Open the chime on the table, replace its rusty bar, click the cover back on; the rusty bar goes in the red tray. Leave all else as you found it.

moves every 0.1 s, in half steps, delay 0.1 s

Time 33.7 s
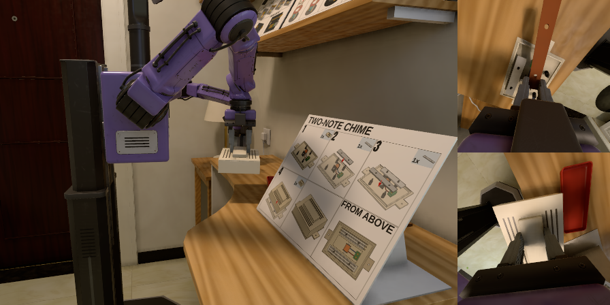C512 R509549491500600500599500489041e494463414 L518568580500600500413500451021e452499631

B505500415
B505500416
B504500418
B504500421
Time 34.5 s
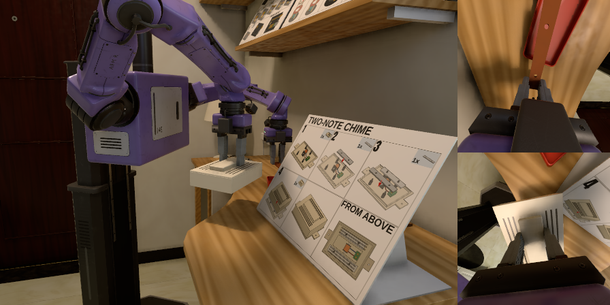C512 R500549453501600500585500447041e454463390 L547567529500600500400500493021e509499603

B503500455
B502500463
L500500503 B501500472
B501500483
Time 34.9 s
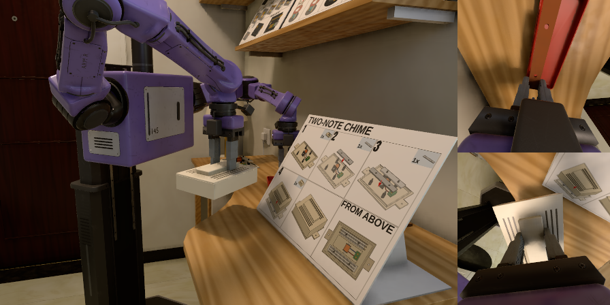C512 R495549444501600500578500438041e442463387 L550567514500600500400500504021e521499592

R500498503 L498498504 B501500493
hold
hold
hold
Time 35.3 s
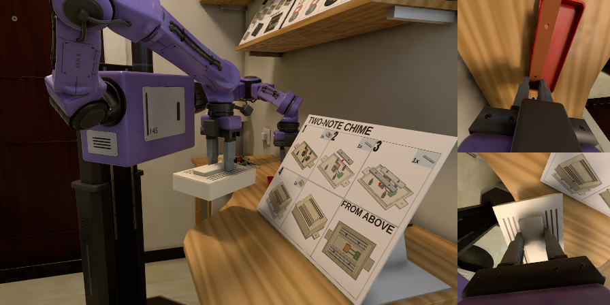C512 R495549444501600500577500437041e441463387 L550567513500600500400500506021e523499591

hold
L482516506
L467534512500498500500
L460558513
